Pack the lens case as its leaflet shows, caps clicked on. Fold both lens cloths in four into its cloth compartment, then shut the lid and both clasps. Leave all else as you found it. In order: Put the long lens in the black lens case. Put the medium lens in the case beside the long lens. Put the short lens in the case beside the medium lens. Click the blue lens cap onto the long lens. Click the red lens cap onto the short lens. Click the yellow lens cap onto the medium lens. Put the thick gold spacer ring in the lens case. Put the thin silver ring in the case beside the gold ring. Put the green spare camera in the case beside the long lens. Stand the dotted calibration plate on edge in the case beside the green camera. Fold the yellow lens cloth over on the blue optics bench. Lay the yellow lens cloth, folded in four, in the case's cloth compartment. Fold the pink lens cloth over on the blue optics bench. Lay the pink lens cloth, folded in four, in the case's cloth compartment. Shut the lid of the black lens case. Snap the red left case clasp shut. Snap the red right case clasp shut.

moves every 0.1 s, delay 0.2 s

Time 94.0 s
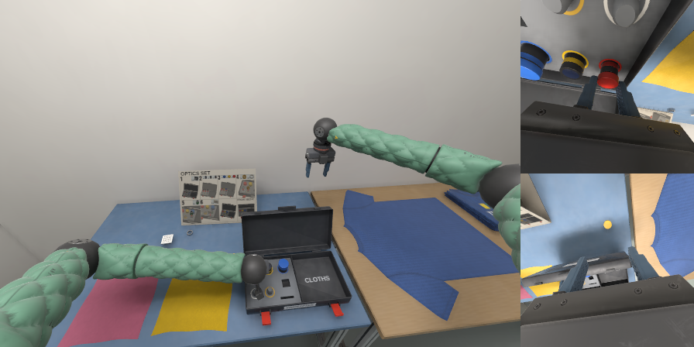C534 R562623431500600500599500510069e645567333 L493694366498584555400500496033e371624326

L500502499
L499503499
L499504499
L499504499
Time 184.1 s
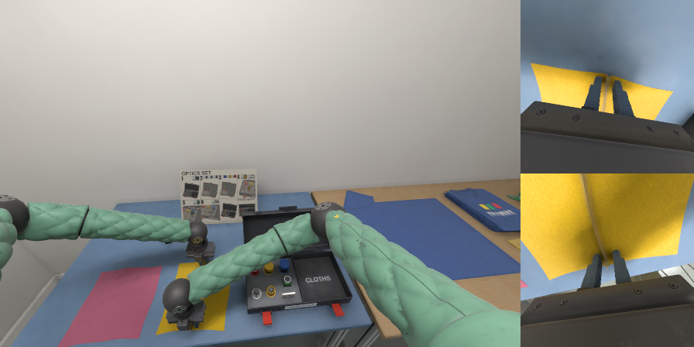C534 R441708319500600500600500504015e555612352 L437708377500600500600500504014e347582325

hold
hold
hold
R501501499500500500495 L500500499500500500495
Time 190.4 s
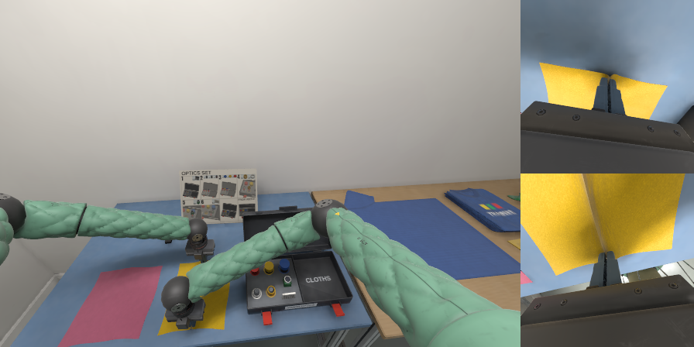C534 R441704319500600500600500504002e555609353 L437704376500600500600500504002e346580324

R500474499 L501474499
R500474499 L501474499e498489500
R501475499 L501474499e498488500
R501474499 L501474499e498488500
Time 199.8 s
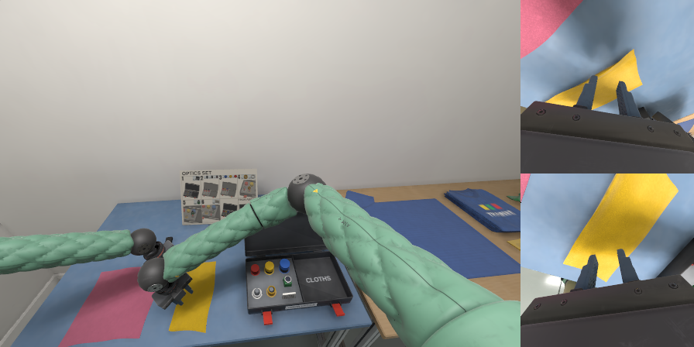C534 R434692336514598515559479578034e537589358 L417692360530595509556474579034e318574284

R511496510497483506500 L502497487494483503500
R511496510497483506500 L501496488495484503500
R511497510496483505500 L502496487494484503500
R511497509496483505503 L502496488494484503503e502500505
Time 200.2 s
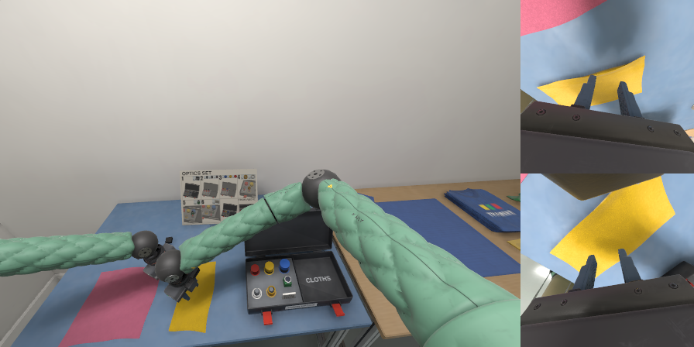C534 R437691340504599512539487591038e547586360 L417692356524597508537484591038e318575284

R511497509497484506500 L501497488494484503500e502500505
R512497509497483506500 L502497487494484503500e502501505
R512496510496483505500 L502497487494484503500e502501505
R511496509496484505503 L502496488495485503503e502502504
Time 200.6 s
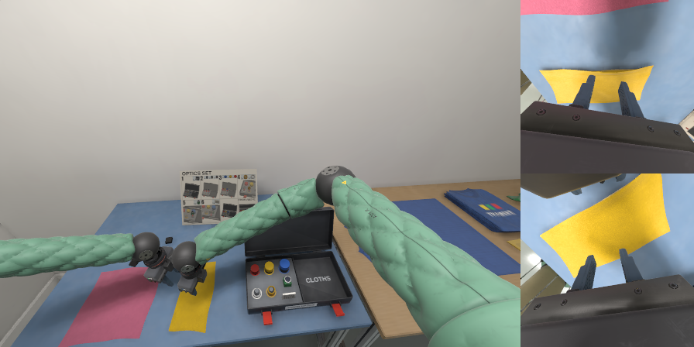C534 R442691345494600507517494598041e557584361 L417691351519598504516493599041e318575284

R508496507497488504500 L501497490496488503500
R506498503498492503500 L501498492497492502500
hold
R502499499
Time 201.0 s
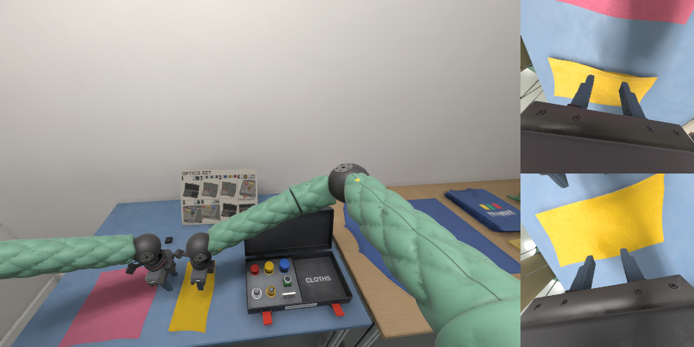C534 R445690348487599500497500600044e566582362 L417690347514599501497500600044e318575284

hold
hold
hold
hold
hold
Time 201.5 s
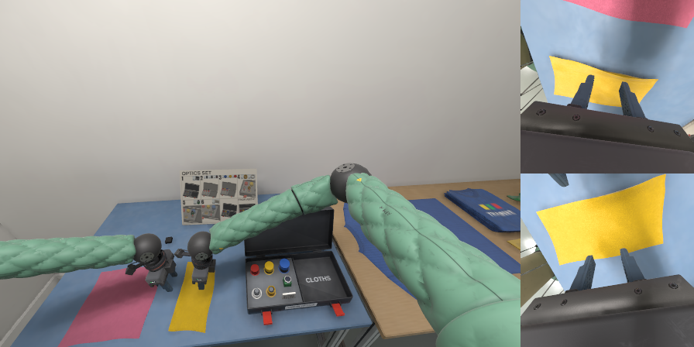C534 R445690348486599499495500600044e567582362 L417690346514599500495500600044e318575284

R502498499
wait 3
R502502498 L503502499
R502507498500500499500 L506506499
R503512498500501498500 L509511499500501501500
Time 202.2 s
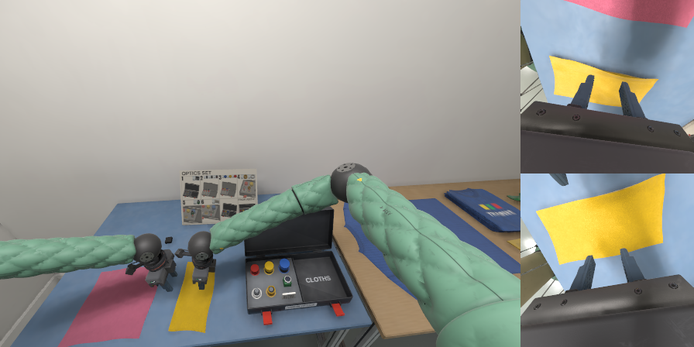C534 R446690348486599499495500600044e568582362 L417690346514599500495500600044e318575284

R504514498501502498500 L511514499500502501500
R505515498501502498500 L511515499500502502500
R505516497500502498500 L512516499
R504516497500502497500 L512515500500501501500
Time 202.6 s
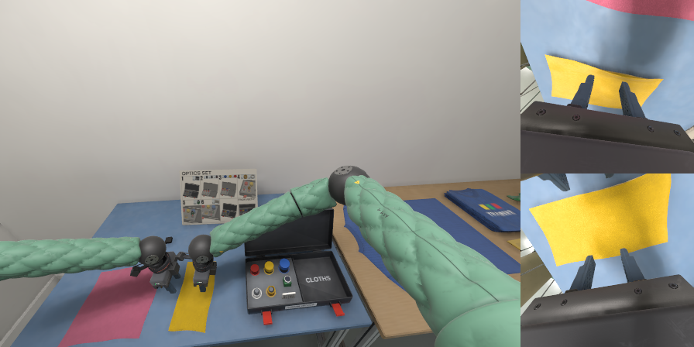C534 R447694348488599500497500600044e566585361 L420694347513599500496500600044e320577288

R504516497 L511515499500502501500
R503515498500501498500 L510516499500502501500
R504515498 L508516499e511509516
R502512498500501499500 L505513499
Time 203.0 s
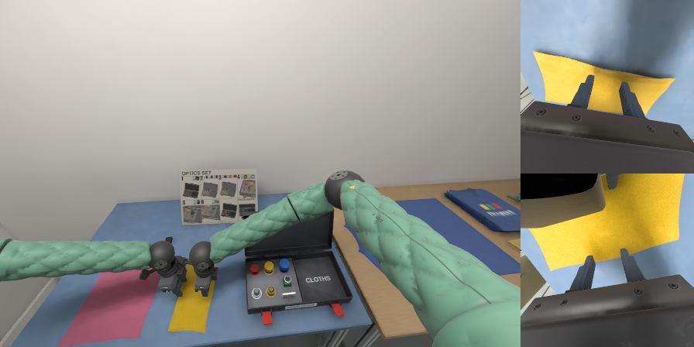C534 R448701347492600500499500600044e564588360 L424701347512599499498501600044e324582293

R502508499 L502507499
L501503499
hold
hold
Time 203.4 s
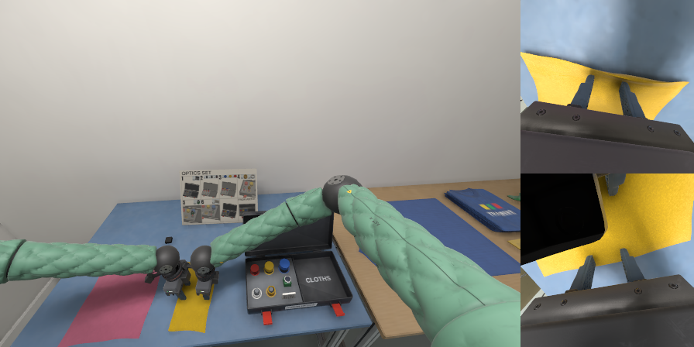C534 R449707347493600500500500600044e563592359 L426707347511599499499501600044e326584297

hold
R501500499 L501499499
R501501499 L501501499
R501501499
R501500499 L501501499
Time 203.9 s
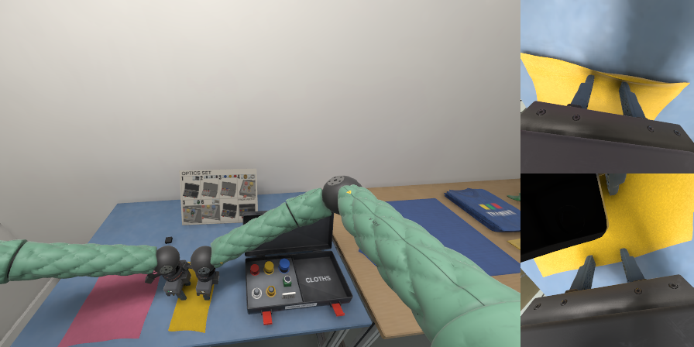C534 R449707347493600500500500600044e563592359 L426707347511599499499501600044e326585297

R501500499501500500490 L501500499500501501490
R501500499501500500490 L501500498500501501490
L501500499500500500490
hold
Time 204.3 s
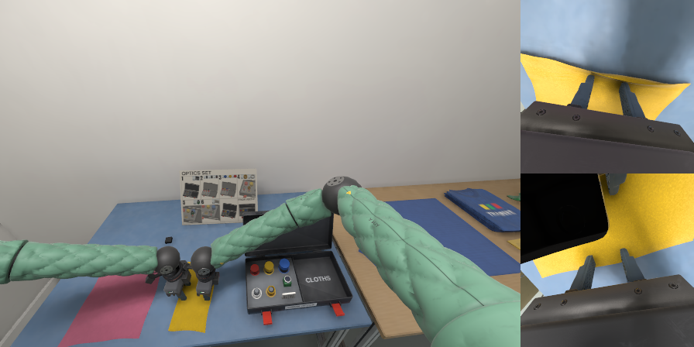C534 R449708347493600500500500600041e563592359 L426708347511599500500501600044e326585298

hold
R501500499500500500492 L500500498500500500493
hold
hold
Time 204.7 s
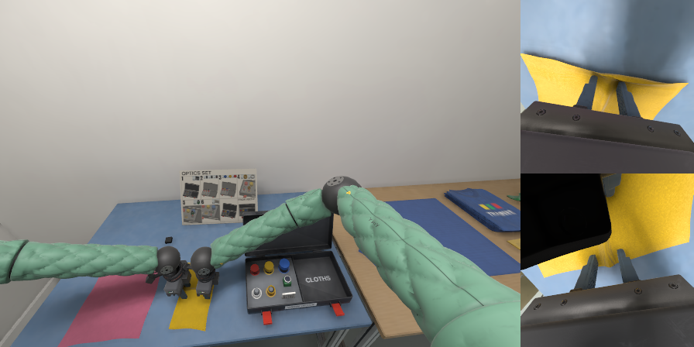C534 R449708347493600500500500600034e562592360 L426708347511599500500500600034e326585298

L501500499
R501500499500500500492 L501500499500500500490
L501500499500500500490
hold
